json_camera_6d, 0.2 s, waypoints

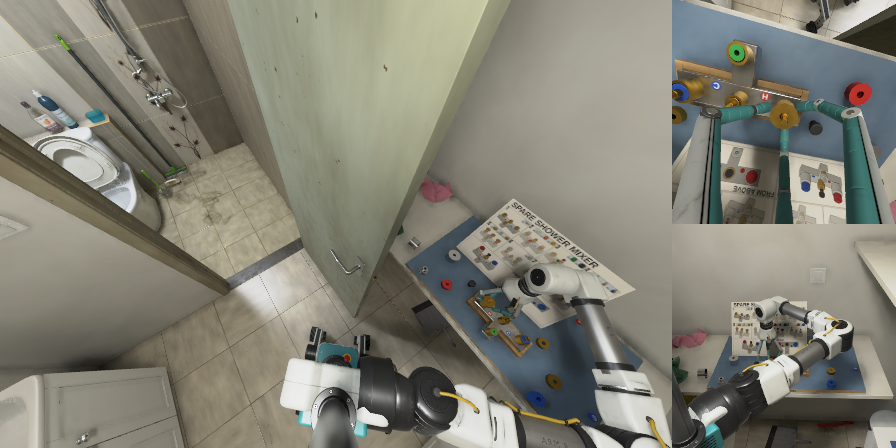R 586 296 857, 1 51 86, -29 -82 49, 41, tips 0 -27 198, 23 13 199, -23 14 199. Base. Camera 1830, -1 -51 -86
{"arm": {"position": [0.586, 0.296, 0.857], "rotation": [-0.957, 0.254, -0.143, -0.291, -0.822, 0.489], "gripper": 0.041, "thumb": [0.000, -0.027, 0.198], "index": [0.023, 0.013, 0.199], "middle": [-0.023, 0.014, 0.199]}, "base": [0.000, 0.000, 0.000]}

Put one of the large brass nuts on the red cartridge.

{"arm": {"position": [0.586, 0.296, 0.859], "rotation": [-0.937, 0.303, -0.174, -0.349, -0.805, 0.479], "gripper": 0.043, "thumb": [0.000, -0.028, 0.198], "index": [0.024, 0.014, 0.199], "middle": [-0.024, 0.014, 0.199]}, "base": [0.000, 0.000, 0.000]}
